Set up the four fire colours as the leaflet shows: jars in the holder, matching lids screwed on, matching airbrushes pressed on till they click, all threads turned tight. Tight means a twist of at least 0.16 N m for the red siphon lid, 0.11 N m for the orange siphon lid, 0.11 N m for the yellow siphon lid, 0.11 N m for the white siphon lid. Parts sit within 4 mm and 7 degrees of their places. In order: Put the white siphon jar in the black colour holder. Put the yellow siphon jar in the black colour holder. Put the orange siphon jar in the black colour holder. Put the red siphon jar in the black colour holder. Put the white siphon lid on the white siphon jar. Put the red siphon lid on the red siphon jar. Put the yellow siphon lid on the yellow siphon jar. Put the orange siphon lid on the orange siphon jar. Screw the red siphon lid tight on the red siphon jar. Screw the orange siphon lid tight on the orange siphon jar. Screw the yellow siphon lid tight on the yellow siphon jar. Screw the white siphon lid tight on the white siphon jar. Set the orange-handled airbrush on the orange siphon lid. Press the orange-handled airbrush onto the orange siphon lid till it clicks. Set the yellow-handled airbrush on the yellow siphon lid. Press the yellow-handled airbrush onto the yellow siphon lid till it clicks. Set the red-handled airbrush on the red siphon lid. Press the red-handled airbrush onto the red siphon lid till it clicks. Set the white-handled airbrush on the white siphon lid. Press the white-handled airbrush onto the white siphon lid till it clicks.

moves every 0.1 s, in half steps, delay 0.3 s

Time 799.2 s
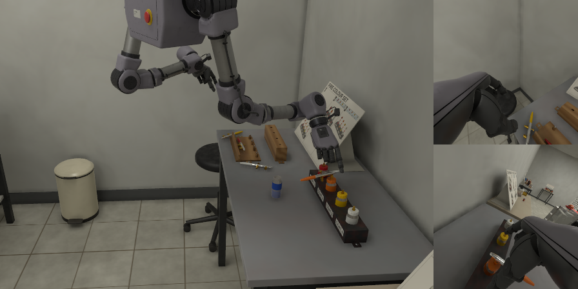C525 R610671582522597498511495401071t515488623i526605625m505543576r489540566l473537559e523618574 L502645721547588496492500400028t515483625i523424626m505457574r489460566l473462559e419616641

Rm500551524
Rm500534505
Rm500515499
hold
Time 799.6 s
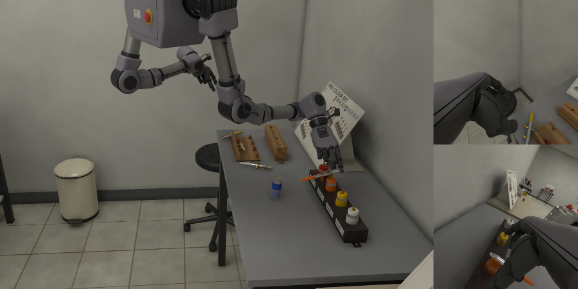C525 R610671582522597498511495401095t515488623i526604625m505592626r489540566l473537559e523618574 L502645721547588496492500400028t515483625i523424626m505457574r489460566l473462559e419616641

hold
Rt500502501i500497501m500496500
Rt500506501i499493500m500492500
Rt500509501i499490500m500489500
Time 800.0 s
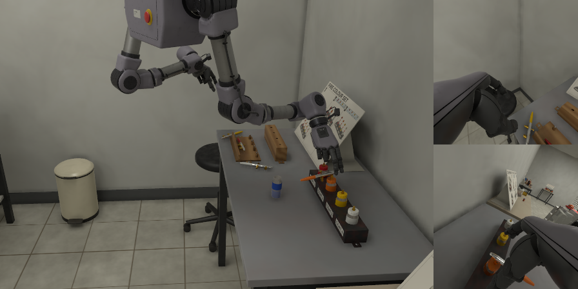C525 R610671582522597498511495401096t515488623i526604625m505606625r489540566l473537559e523618574 L502645721547588496492500400028t515483625i523424626m505457574r489460566l473462559e419616641

Rt500511501i499490500m500489500
Rt500511501i499491500m500489500
Ri499490500m500489500
Ri499490500m500489500
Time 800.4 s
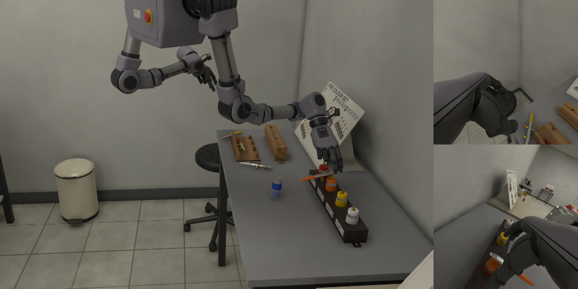C525 R610671582522597498511495401083t515496624i525593625m505595625r489540566l473537559e523618574 L502645721547588496492500400028t515483625i523424626m505457574r489460566l473462559e419616641

Rt500501498i499490500m500489500
Rt500504499i499490500m500489500
Rt500508500i499489500m500489500
Rt500510500i499494500m500495500
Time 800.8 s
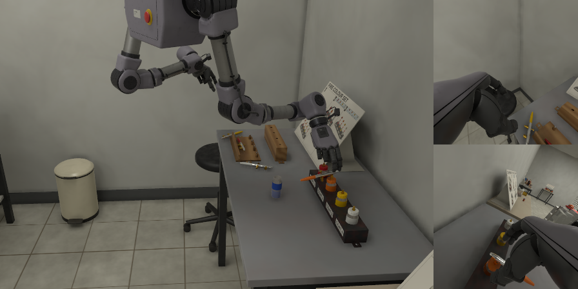C525 R610671582522597498511495401062t515504625i524581626m505581625r489540566l473537559e523618574 L502645721547588496492500400028t515483625i523424626m505457574r489460566l473462559e419616641

Rt500511500i499494500m500495500
Rt500510500m500496500
Rt500510500
Rt500506499i500496499m500496499
